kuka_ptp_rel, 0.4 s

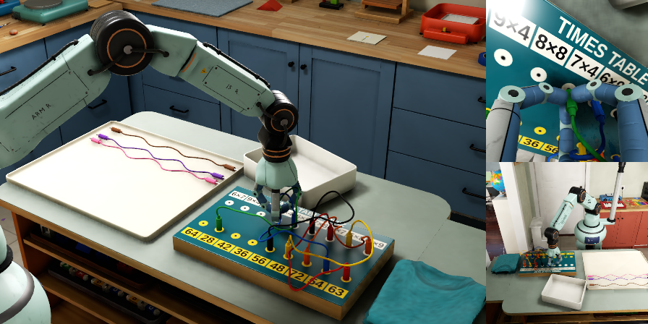R joints 35 45 76 8 51 51, 475 -346 855, 1 0 -100, 0 -100 0, 7, tips 0 -7 132, 12 7 132, -12 6 132. Torso joints 248. Base. Camera -552 -984 1669, 71 50 -49, 57 -82 -2

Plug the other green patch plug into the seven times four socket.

PTP_REL {A1 -0.07, A2 -0.46, A3 0.31, A4 -0.04, A5 0.11, A6 0.11}
GRIP(17.1)
SET_thumb({thumb_x 0.0, thumb_y -17.4, thumb_z 5.1})
SET_index({index_x 13.6, index_y 8.0, index_z 7.1})
SET_middle({middle_x -13.4, middle_y 7.2, middle_z 7.5})
